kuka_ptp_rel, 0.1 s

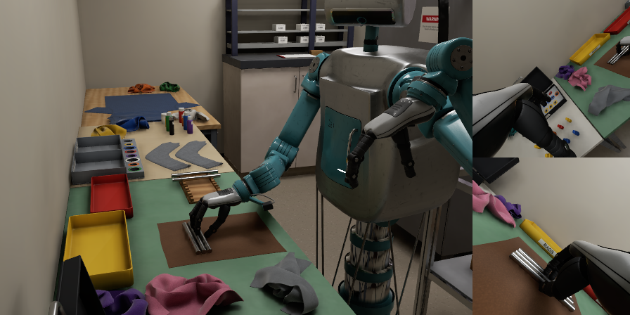R joints 30 8 -60 94 -32 -67 67, 523 1 23, 47 1 -88, 88 3 47, 14, tips 15 29 125, 21 58 125, 5 58 125. L joints -4 60 63 135 84 -113 19, 292 442 312, 0 0 -100, -100 0 0, 96, tips 15 12 123, 21 -106 124, 4 -106 125. Torso joints 340. Base. Camera 749 1102 589, -27 -91 -31, -96 28 0

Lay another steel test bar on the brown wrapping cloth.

R: GRIP(21.3)
